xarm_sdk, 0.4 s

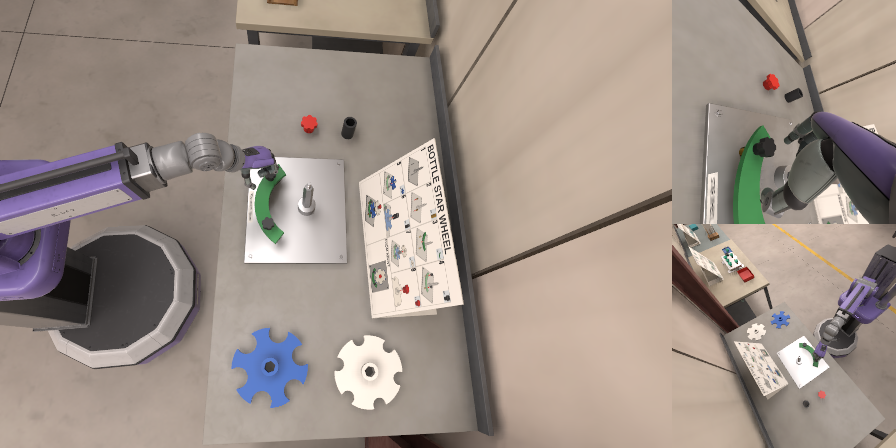R 659 157 116, 23 -25 -94, 76 65 1, 43, tips 15 5 122, 15 90 122, 6 36 87, -9 31 78, -18 32 70. Base. Camera 702 -308 1054, 14 31 -94, 99 -9 12
arm.set_servo_cartesian([658.8, 156.5, 116.4, 179.2, 19.5, 130.0])
arm.set_gripper_position(394)
arm.move_thumb(14.9, 4.9, 121.9)
arm.move_index(15.4, 89.9, 121.9)
arm.move_middle(6.4, 36.2, 86.6)
arm.move_ring(-8.6, 31.3, 78.4)
arm.move_little(-18.3, 31.7, 70.3)
base.move(0.0, 0.0, 0.0)

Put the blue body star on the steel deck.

arm.set_servo_cartesian([648.7, 76.8, 132.1, 179.7, 11.1, 114.6])
arm.set_gripper_position(398)
arm.move_thumb(15.0, 5.5, 121.9)
arm.move_index(15.4, 89.8, 121.9)
arm.move_middle(6.2, 35.9, 86.6)
arm.move_ring(-9.0, 31.6, 77.2)
arm.move_little(-18.1, 32.0, 70.8)
base.move(-0.1, 0.1, 0.0)
